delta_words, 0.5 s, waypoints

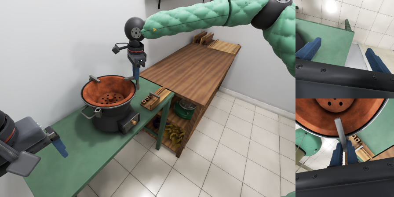R -39 348 563, 0 100 0, -39 0 92, 12. L -220 312 105, 0 100 0, -60 0 -80, 110. Base. Camera 595, 4 66 75, 100 -6 0

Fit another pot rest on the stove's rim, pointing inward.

R down 11 tipaway 0 close 12 L right 0 B500500500
